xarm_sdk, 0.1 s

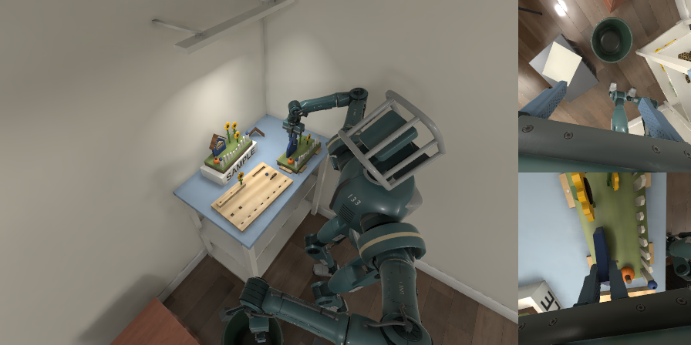R 218 -532 138, 1 0 -100, -75 66 -1, 14. L 459 342 239, 0 0 -100, 0 -100 0, 110. Base. Camera 427 508 1060, 0 -66 -75, -100 7 -6
right.set_servo_cartesian([218.1, -532.3, 138.0, -179.6, 0.0, -131.7])
right.set_gripper_position(107)
left.set_servo_cartesian([458.9, 341.6, 238.9, 179.9, -0.1, 0.1])
left.set_gripper_position(850)
base.move(0.0, 0.0, 0.0)

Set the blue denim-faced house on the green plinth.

right.set_servo_cartesian([218.1, -532.4, 138.0, -180.1, 0.3, -131.7])
right.set_gripper_position(184)
left.set_servo_cartesian([459.3, 340.6, 239.2, 180.0, 0.0, 0.0])
base.move(-0.2, -0.1, 0.0)
